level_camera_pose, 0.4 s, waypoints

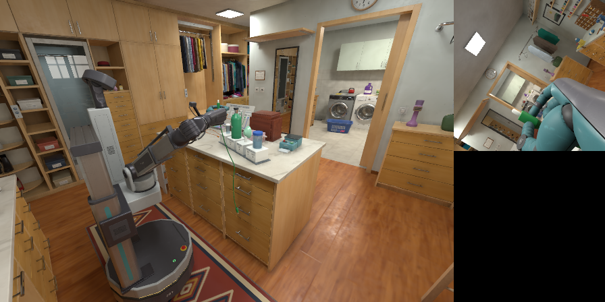R -46 144 902, -3 -22 98, 100 0 3, 0, tips 18 37 103, 19 60 104, 7 33 70, -8 29 64, -17 31 56. Base. Camera 1475, -1 39 92, 100 3 0
R489536476497478598600500503000t500500500i500500500m500500500r500500500l500500500 B500500500

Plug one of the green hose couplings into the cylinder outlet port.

R489527476t502513493i502488494r500500499l501500501
